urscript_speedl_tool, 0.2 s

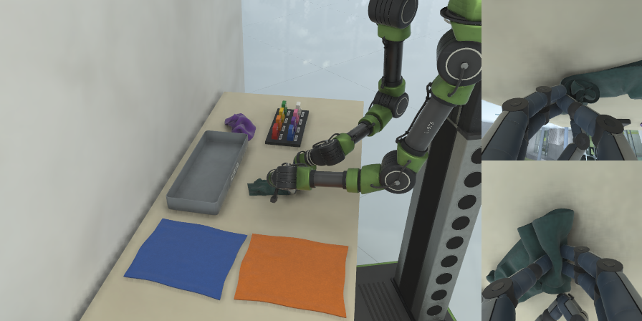R 172 1055 1409, -25 95 17, 78 31 -55, 7, tips 0 -19 146, 12 6 147, -12 5 148. L 144 1039 1366, 37 74 55, -83 0 56, 0, tips 0 2 145, 12 -3 147, -12 -4 146. Base. Camera 1080, -2 55 83, 100 4 0

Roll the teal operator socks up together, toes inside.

speedl(in_tool([-0.001, -0.020, -0.021, -0.26, 0.01, -0.09]), a=5) # right
rq_move(255) # right
set_thumb([0.000, 0.000, 0.000]) # right
set_index([0.000, 0.000, 0.000]) # right
set_middle([0.000, 0.000, 0.000]) # right
speedl(in_tool([-0.004, -0.005, -0.019, -0.03, 0.00, -0.03]), a=5) # left
rq_move(255) # left
set_thumb([0.000, 0.000, 0.000]) # left
set_index([0.000, 0.000, 0.000]) # left
set_middle([0.000, 0.000, 0.000]) # left
set_base([0.000, 0.000, 0.00])
